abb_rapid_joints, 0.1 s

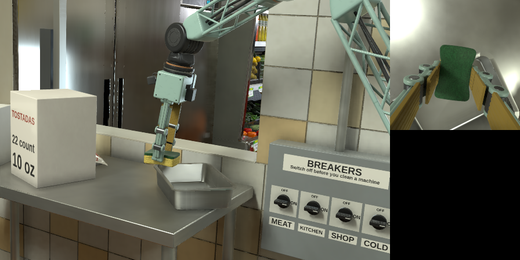R joints 12 29 88 4 55 -24, 860 -152 1349, 15 2 -99, 19 -98 1, 53. Torso joints 284. Camera 59 1117 1709, 47 -86 -19, -87 -49 6
MoveAbsJ [11.6,29.2,87.8,3.7,54.8,-24.3], vmax, fine, tool0;
g_MoveTo 53.0;
Set_torso [284.0];

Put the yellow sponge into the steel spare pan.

MoveAbsJ [14.1,26.2,93.4,5.5,54.2,-36.9], vmax, fine, tool0;
g_MoveTo 50.9;
